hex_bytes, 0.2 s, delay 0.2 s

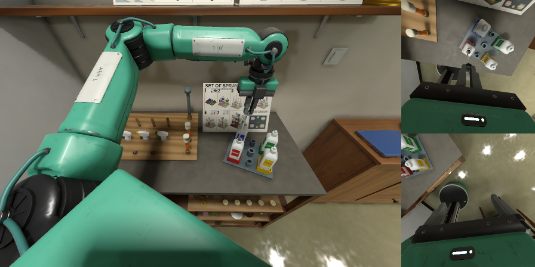R 513 195 88, 0 100 0, 87 0 -49, 110. L 179 301 410, -1 100 1, 100 1 -1, 9. Base. Head 29 46. Camera 1487, 0 72 70, 100 0 0

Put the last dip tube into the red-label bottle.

8008008008008008000007EC8228D6800800800FEE800800800800800
